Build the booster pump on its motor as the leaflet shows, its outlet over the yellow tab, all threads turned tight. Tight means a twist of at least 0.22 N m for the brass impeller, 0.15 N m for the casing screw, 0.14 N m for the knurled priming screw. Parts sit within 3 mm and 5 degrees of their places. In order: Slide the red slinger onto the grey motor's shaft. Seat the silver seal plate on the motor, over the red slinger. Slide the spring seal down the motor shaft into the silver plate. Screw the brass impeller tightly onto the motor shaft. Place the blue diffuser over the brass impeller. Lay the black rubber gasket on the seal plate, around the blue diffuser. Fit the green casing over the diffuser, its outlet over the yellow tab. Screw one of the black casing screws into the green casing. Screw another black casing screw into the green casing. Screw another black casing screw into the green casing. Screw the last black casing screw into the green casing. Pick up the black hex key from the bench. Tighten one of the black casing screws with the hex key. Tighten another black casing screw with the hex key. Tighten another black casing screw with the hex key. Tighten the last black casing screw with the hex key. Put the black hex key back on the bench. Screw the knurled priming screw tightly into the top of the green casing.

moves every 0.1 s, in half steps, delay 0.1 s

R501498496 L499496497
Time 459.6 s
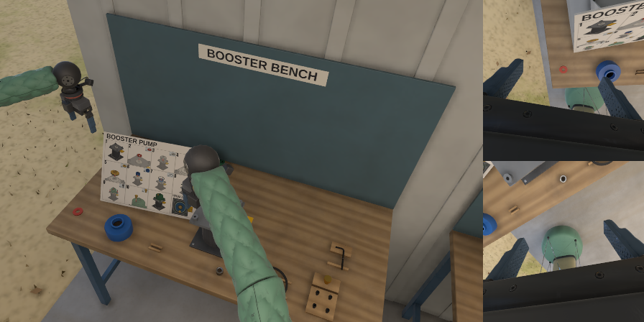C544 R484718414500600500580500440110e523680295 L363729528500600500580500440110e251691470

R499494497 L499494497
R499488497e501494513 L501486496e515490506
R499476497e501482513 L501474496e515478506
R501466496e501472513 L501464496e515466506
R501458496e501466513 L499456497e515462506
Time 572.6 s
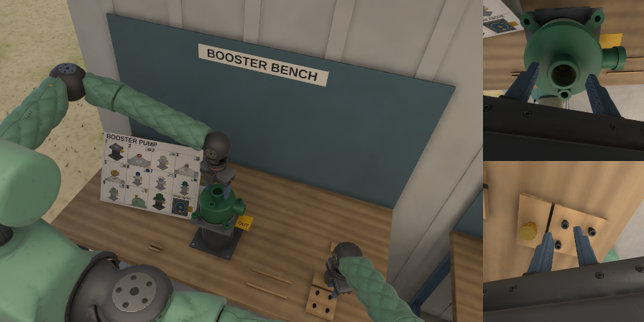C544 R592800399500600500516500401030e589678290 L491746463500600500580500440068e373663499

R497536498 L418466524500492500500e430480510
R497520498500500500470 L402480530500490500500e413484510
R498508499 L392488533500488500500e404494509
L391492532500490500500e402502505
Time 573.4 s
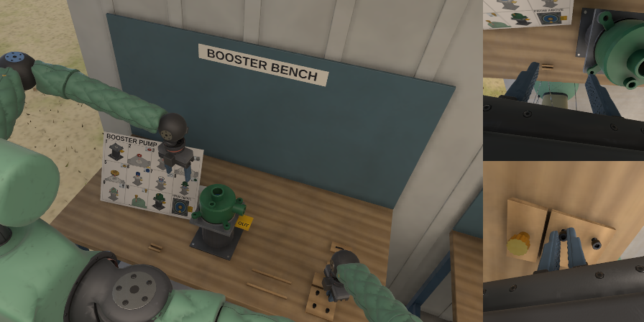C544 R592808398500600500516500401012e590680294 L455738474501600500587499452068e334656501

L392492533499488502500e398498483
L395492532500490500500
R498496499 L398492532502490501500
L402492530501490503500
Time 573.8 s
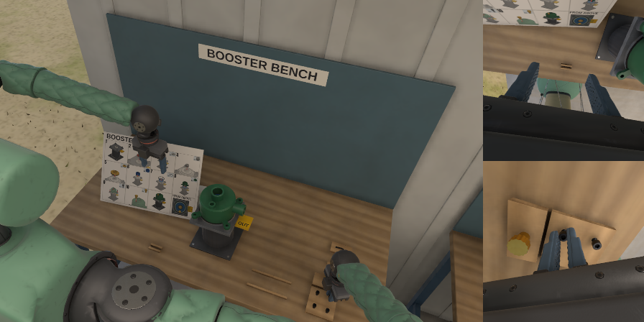C544 R592808398500600500516500401012e590680294 L433737481501600500591499459068e309656497

L418492524499492502500e429502476
L443496516500494500500
L470496508
hold
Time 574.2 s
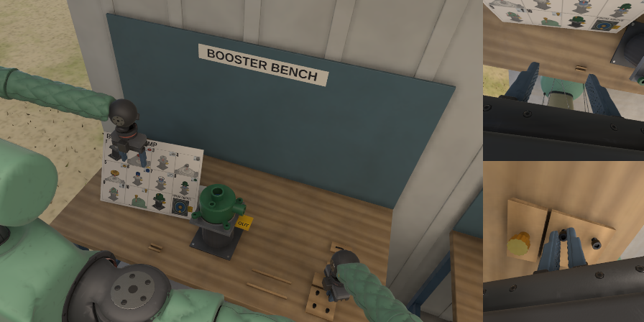C544 R592808398500600500516500401012e590680295 L416736487501600500593499464068e292657491

hold
L498498499
hold
hold
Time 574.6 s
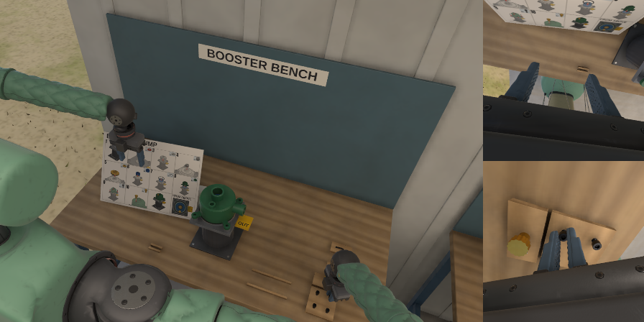C544 R592808398500600500516500401012e590680295 L415736487500600500594500465068e291657491

L496498499
R495496497
hold
L497498498
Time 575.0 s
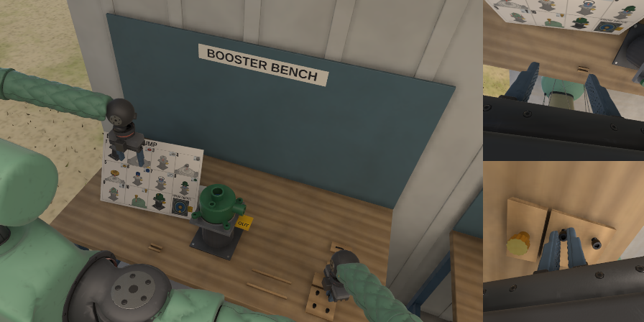C544 R591808398500600500516500401012e590680295 L415736487500600500594500465068e291657491

hold
hold
R497480501
R497462501500498500500
R489442505500494500500
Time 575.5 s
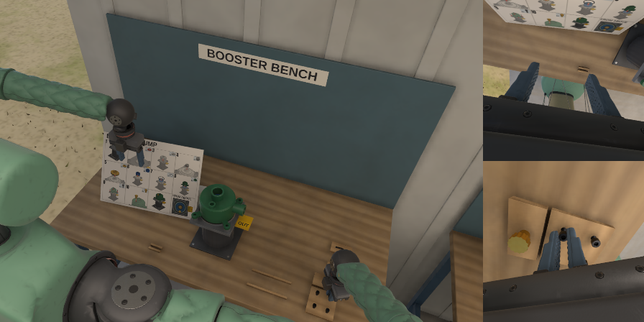C544 R591806398500600500516500401012e590679294 L415736487500600500594500465068e291657491

R477432516500490500500
R454432532500478500500
R434438550500468500500
R423440559498464499500e516492555
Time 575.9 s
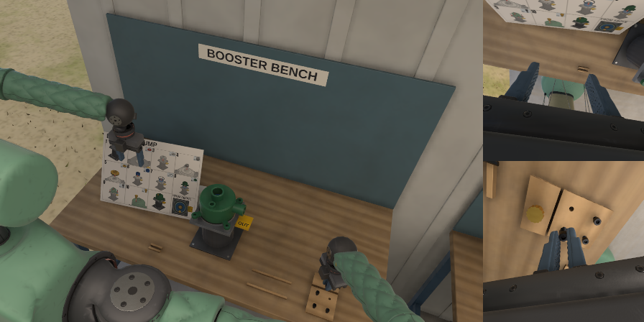C544 R585793403500600501528501404012e589678291 L415736487500600500594500465068e291657491

R424442557498464499500e514492561
R423438559500464500500e514490565
R422440558500464500500
R423440556500464500500
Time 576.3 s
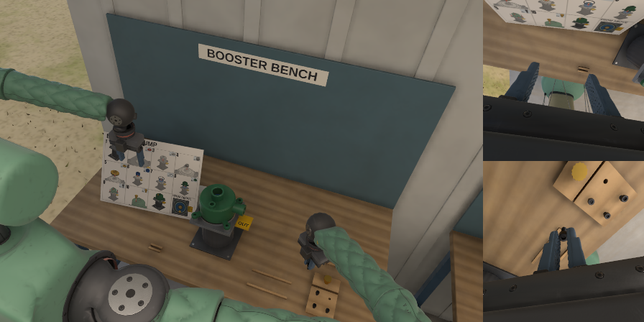C544 R569782416500600500552500414012e591676300 L415736487500600500594500465068e291657491

R423440556500462500500
R424440557500464500500
R422440561500464500500e509482589
R422442558499464502500e504478593
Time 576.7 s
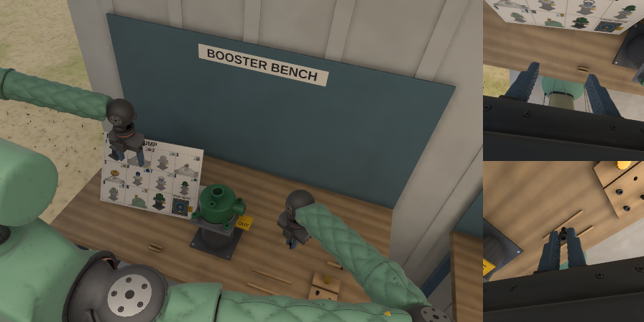C544 R553770428501600500572499431012e593674313 L415736487500600500593500465068e291657491

R420440559501462503500e502478593
R423440559500462500500e500480592
R423438559500464500500e495478599
R423438556500464500500e491472601
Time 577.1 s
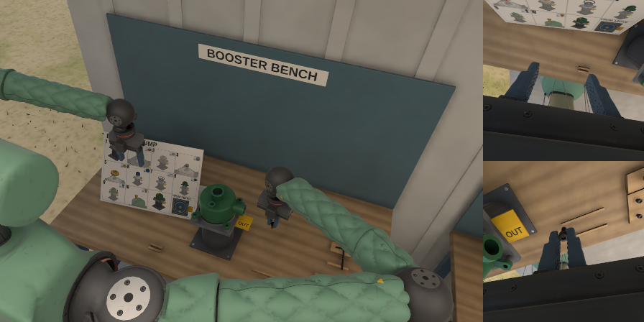C544 R537758440500600500588500453012e593670330 L415736487500600500594500465068e291657491

R423440556500464500500e488468603
R423444556500464500500
R424444557500464500500
R423444559502462501500
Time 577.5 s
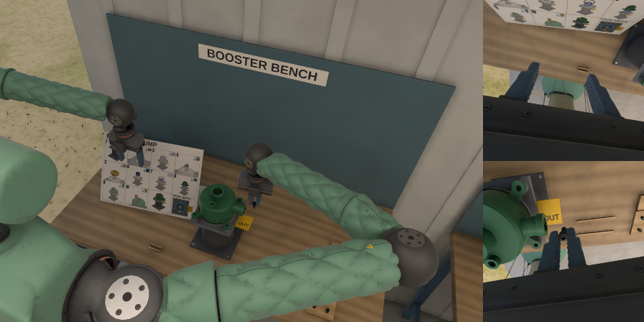C544 R522746452500600499598499478012e591663348 L415736487500600500593500465068e291657491

R418448560502462501500e470472603
R417458562500462500500e464472609
R415468563500460500500e460482611
R414482565500458500500e452490615
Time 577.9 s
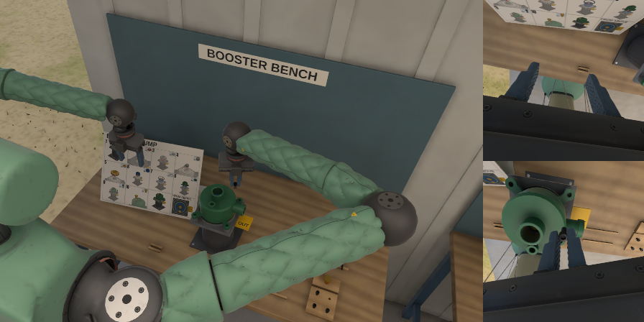C544 R505737466500600500600500506012e585658368 L415736487500600500594500465068e291657491

R411502565500458500500e450500616
R417526562500460500500e450516609
R431546552502466501500e454528592
R456572533502476501500e466544567
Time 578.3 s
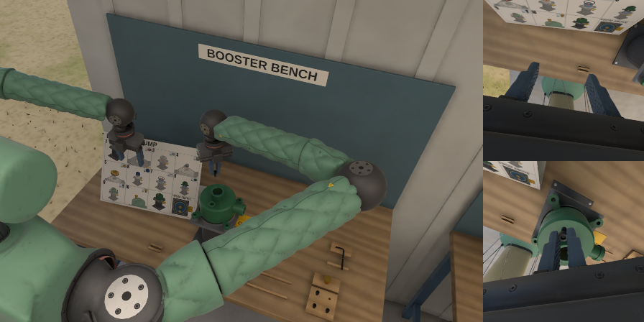C544 R487739479500600499594500535012e576656390 L415736487500600500593500465068e291656491

R474586516502484501500e473548550
R493574503e486544527
R499552497
R501520498501498498500
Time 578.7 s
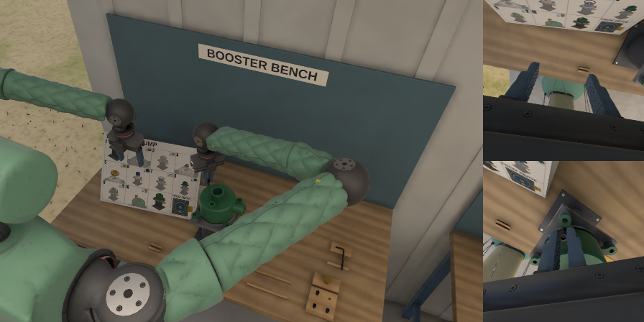C544 R482755483500600499590500544012e571664399 L415736487500600500593500465068e291657491

R499508497
R499498497500500500500
hold
R501498498
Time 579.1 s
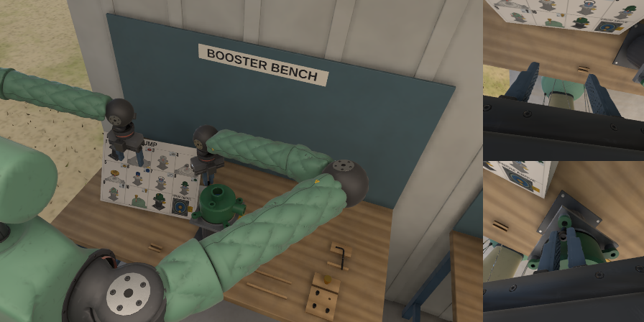C544 R482757483500600500590500545012e571666400 L415736487500600500594500465068e291657491

R501508498
R502518497502500501500
R502526497
R501526498
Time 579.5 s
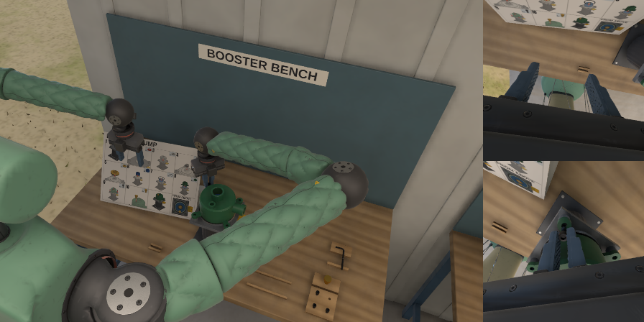C544 R483760483500600500590500544012e571667400 L415736487500600500594500465068e291657491

R499524497
R499520497
R499510497
hold
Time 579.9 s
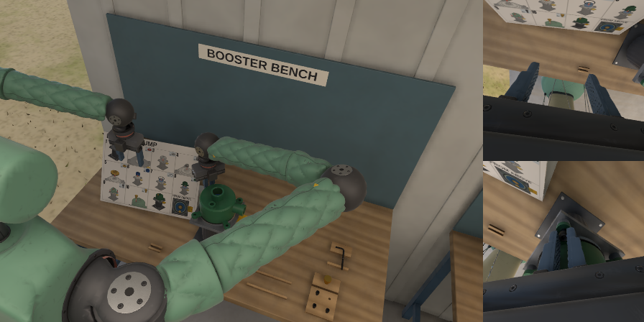C544 R483765483500600500590500544012e571670400 L415736487500600500594500465068e291657491

hold
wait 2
R502498497
hold
hold
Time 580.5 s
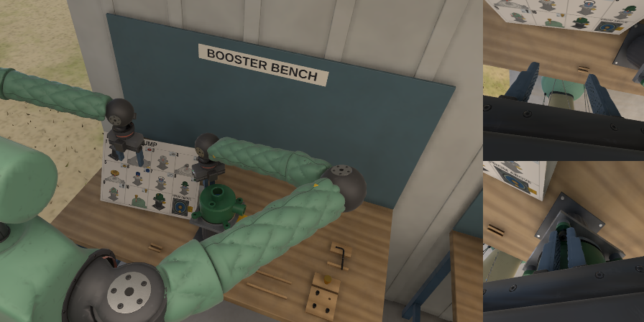C544 R483766483500600500590500544012e571670400 L415736487500600500594500465068e291657491

hold
hold
R501500498
R501502498500508500500
R501502498500546500500e493510510
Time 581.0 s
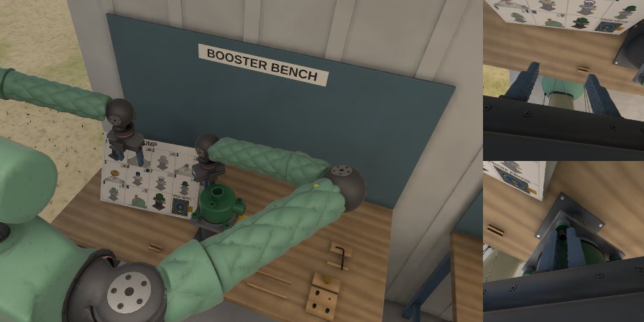C544 R483766483500600500590500544012e571670400 L415736487500600500594500465068e291657491

R501500498500588500500
R503500499500610500500e495512507
R503500499500616500500
R503500499500618500500
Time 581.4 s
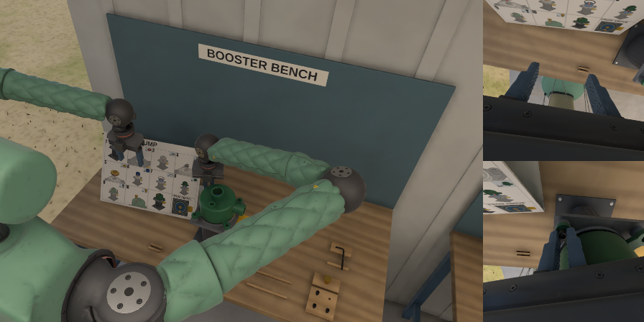C544 R483766483499600500599501485012e571671400 L415736487500600500594500465068e291657491

R504500498500616500500e497514505
R504500498500618500500
R506500499501616498500
R506500499499616497500e495518507
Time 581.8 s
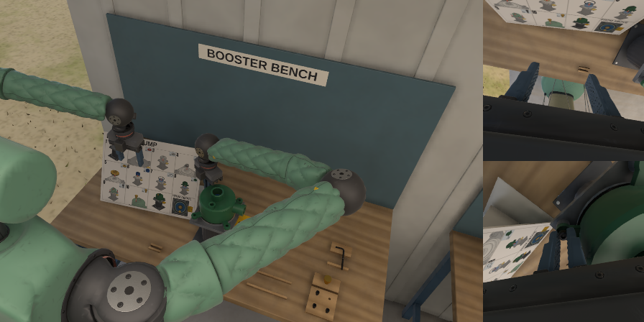C544 R482766483499600500555501416012e571673399 L415736487500600500594500465068e291657491

R507500497498618499500
R507500497500618500500e498512503
R505500496500616500500
R505500496499616497500
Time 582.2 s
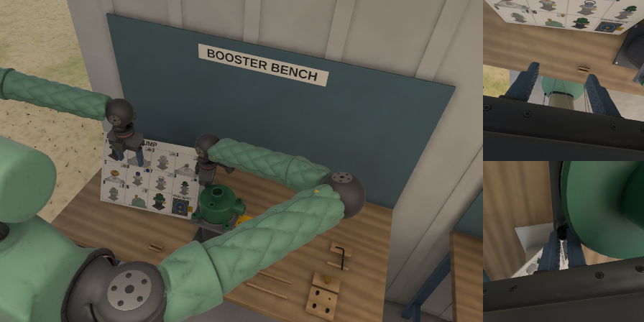C544 R482766483499600500474500403012e571676399 L415736487500600500594500465068e291656491

R506500495498616499500
R506500495498616499500e497512505
R506500495498614499500
R505500493498616499500
